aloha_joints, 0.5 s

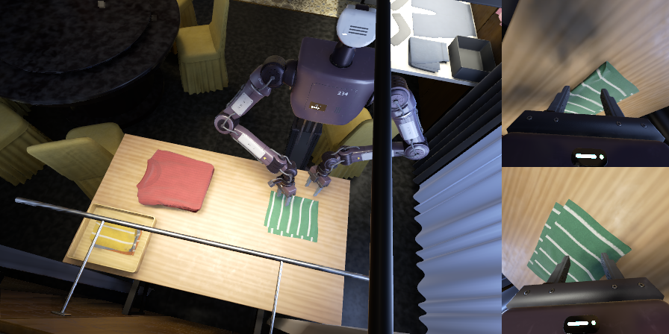R joints 24 37 -80 102 -22 -62 -27, 350 -71 877, 34 4 -94, -72 -63 -29, 59. L joints 15 44 -92 110 17 -55 27, 266 66 877, 39 -18 -90, 74 65 19, 59. Torso joints 941. Base. Camera 905 -188 2265, -45 -5 -89, -19 98 4
[0.270, 0.776, -1.611, 1.928, 0.301, -0.954, 0.468, 0.54, 0.422, 0.651, -1.393, 1.781, -0.390, -1.076, -0.471, 0.54, 0.941, 0.000, 0.000, 0.000]

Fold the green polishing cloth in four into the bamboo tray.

[0.169, 0.700, -1.386, 1.877, 0.055, -0.999, 0.782, 0.57, 0.475, 0.507, -1.266, 1.598, -0.719, -1.019, -0.574, 0.57, 0.940, 0.000, 0.000, 0.000]
